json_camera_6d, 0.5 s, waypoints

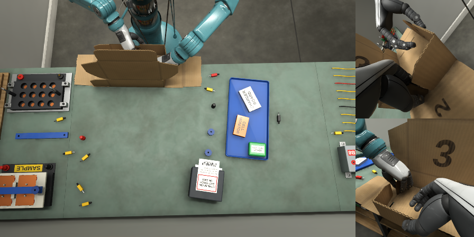R -142 -288 1047, 59 12 80, 5 98 -19, 31, tips 14 23 124, 21 69 126, 4 69 126. L -58 -188 1067, -1 45 89, 100 -2 2, 0, tips 15 -37 124, 21 -49 124, 4 -52 124. Base. Camera 1007, 0 -24 -97
{"right": {"position": [-0.142, -0.288, 1.047], "rotation": [0.807, -0.147, -0.572, 0.046, 0.981, -0.186], "gripper": 0.031, "thumb": [0.014, 0.023, 0.124], "index": [0.021, 0.069, 0.126], "middle": [0.004, 0.069, 0.126]}, "left": {"position": [-0.058, -0.188, 1.067], "rotation": [-0.031, -0.891, 0.453, 0.999, -0.023, 0.021], "gripper": 0.000, "thumb": [0.015, -0.037, 0.124], "index": [0.021, -0.049, 0.124], "middle": [0.004, -0.052, 0.124]}, "base": [0.000, 0.000, 0.000]}

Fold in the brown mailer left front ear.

{"right": {"position": [-0.142, -0.285, 1.045], "rotation": [0.807, -0.133, -0.576, 0.047, 0.986, -0.162], "gripper": 0.029, "thumb": [0.016, 0.026, 0.124], "index": [0.021, 0.069, 0.126], "middle": [0.004, 0.069, 0.125]}, "left": {"position": [-0.056, -0.188, 1.077], "rotation": [-0.020, -0.703, 0.711, 1.000, -0.012, 0.017], "gripper": 0.000, "thumb": [0.016, -0.045, 0.121], "index": [0.020, -0.045, 0.122], "middle": [0.005, -0.050, 0.123]}, "base": [0.000, 0.000, 0.000]}
